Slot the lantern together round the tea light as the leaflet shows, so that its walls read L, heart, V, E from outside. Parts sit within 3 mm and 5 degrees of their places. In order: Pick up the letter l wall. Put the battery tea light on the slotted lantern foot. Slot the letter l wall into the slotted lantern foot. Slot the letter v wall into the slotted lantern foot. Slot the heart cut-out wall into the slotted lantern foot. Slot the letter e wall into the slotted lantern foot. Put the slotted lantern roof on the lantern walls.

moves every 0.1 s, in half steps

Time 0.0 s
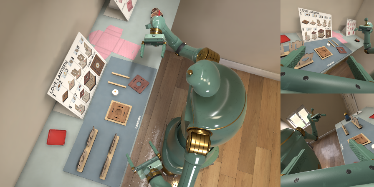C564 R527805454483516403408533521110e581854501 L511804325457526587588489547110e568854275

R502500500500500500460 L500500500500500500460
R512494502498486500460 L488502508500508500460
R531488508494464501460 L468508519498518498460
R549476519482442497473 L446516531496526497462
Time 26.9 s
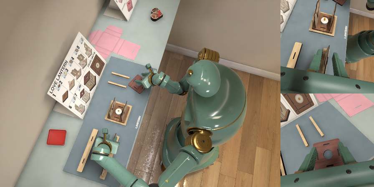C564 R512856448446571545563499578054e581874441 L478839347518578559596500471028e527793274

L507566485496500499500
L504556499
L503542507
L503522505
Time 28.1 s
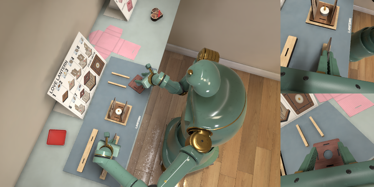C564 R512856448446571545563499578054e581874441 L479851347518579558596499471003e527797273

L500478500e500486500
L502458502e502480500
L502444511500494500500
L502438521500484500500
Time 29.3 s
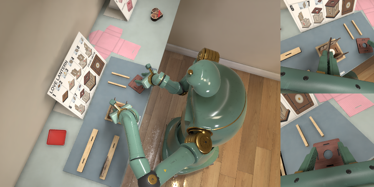C564 R512856448446571545563499578054e581874441 L481824384463580547578499563003e520779285

L509462589500426502500
L509462587500428500500
L511484575500438500500
L510510559500450500500
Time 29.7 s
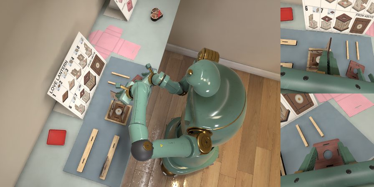C564 R512856448446571545563499578054e581875440 L483819401445580523538500592003e513764314

L504526533502470500500
L502534513500488500500
L502524502
L502508500
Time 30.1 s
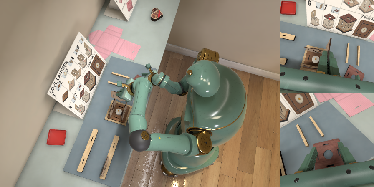C564 R512856448446571545563499578054e581875440 L483825404443580517529499596003e511764324

hold
hold
L502516498
L504534499502500502500
L502540498
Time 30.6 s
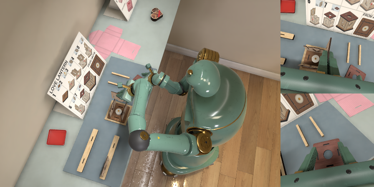C564 R512856448446571545563499578054e581875440 L483828404443580518529499596003e510766324

L502542500500500500500
L502552500e490520510
L502562500
L502558500
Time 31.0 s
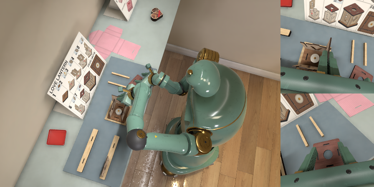C564 R512856448446571545563499578054e581875440 L483840404443580518529499596003e507772327

L502552500
L504538501
L502524500
L502512498
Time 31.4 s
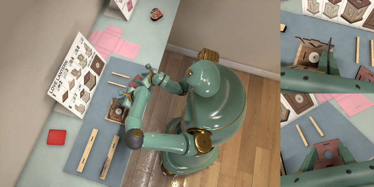C564 R512856448446571545563499578054e581875440 L483848405442580518529499596003e505777328

L502508498
hold
hold
L500504498498500498500
L500502500496500499500
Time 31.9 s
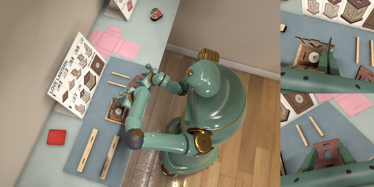C564 R512856448446571545563499578054e581875440 L484848405442580518529499596003e505777328

L500502500492500501500
L500502498492500501500
L500502498500500500500
L501502496507500497500
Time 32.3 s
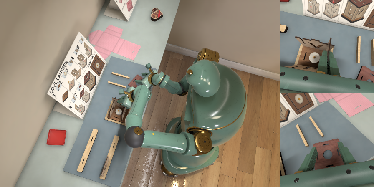C564 R512856448446571545563499578054e581875440 L483849405442580516529502596003e505776330

L502500498513500496500
L502500498513498496500
L502500500505500497500
L502502502498500500500
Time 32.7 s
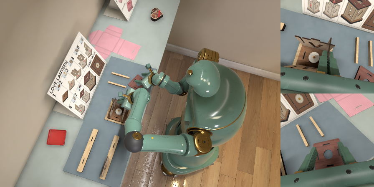C564 R512856448446571545563499578054e581875440 L483849404443580520528496596003e505778326

L504504503494500501500
L504506503
L502506500498500500500
hold
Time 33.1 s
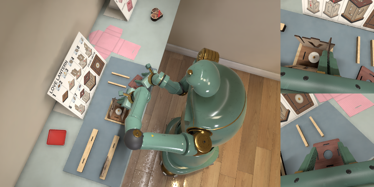C564 R512856448446571545563499578054e581875440 L483850404442580518529499596003e505778329

hold
hold
L502502500
L502506500
L502510500
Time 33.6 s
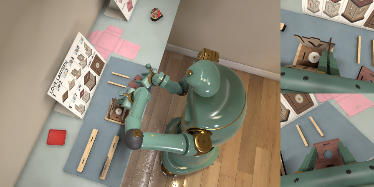C564 R512856448446571545563499578054e581875440 L483851404442580518528499596003e505778329

L502508500
hold
L504504499
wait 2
R500500500500500500540 L502504500500500498523
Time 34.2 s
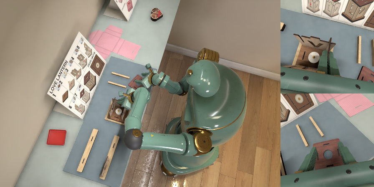C564 R512856448446571545563499578054e581875440 L483851404442579518528499596003e505779329

R500498500500500500540
R500498500500500500540
R502500500500500500516
R502500500
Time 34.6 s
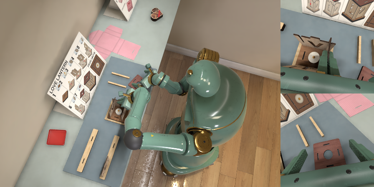C564 R512856448446571545563499578110e581875440 L483851404442580518528499596003e505779329

hold
hold
L502500498500500500500
L504486499
